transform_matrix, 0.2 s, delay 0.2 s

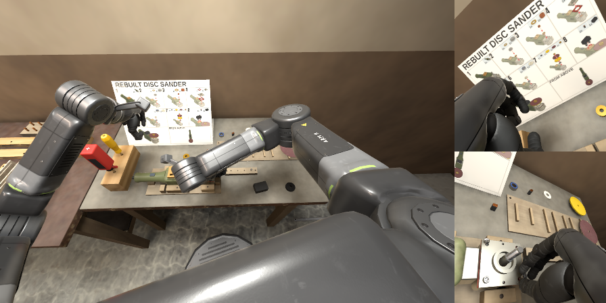R 355 -51 90, -1 1 -100, 70 -71 -1, 3, tips 14 37 125, 24 55 126, 7 55 125, -10 40 64, -22 39 58. L 517 141 235, 0 0 -100, -98 18 0, 17, tips 17 -24 106, 17 -69 107, 6 -44 74, -10 -40 66, -22 -40 59. Base. Head -17 53. Camera 65 -21 642, 56 -18 -81, -30 -95 0
right matrix: 0.714 0.700 -0.007 0.355 0.700 -0.714 0.008 -0.051 0.001 -0.011 -1.000 0.090; gripper: 0.003; thumb: 0.014 0.037 0.125; index: 0.024 0.055 0.126; middle: 0.007 0.055 0.125; ring: -0.010 0.040 0.064; little: -0.022 0.039 0.058
left matrix: -0.181 -0.983 0.000 0.517 -0.983 0.181 -0.004 0.141 0.004 0.000 -1.000 0.235; gripper: 0.017; thumb: 0.017 -0.024 0.106; index: 0.017 -0.069 0.107; middle: 0.006 -0.044 0.074; ring: -0.010 -0.040 0.066; little: -0.022 -0.040 0.059
base: 0.000 0.000 0.000
head: -0.304 0.933

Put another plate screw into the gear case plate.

right matrix: 0.714 0.700 -0.006 0.355 0.700 -0.714 0.009 -0.052 0.002 -0.011 -1.000 0.088; gripper: 0.000; thumb: 0.015 0.040 0.124; index: 0.023 0.052 0.125; little: -0.021 0.039 0.058
left matrix: -0.181 -0.983 0.000 0.517 -0.983 0.181 -0.002 0.141 0.002 0.000 -1.000 0.235; thumb: 0.017 -0.024 0.107; little: -0.021 -0.040 0.059
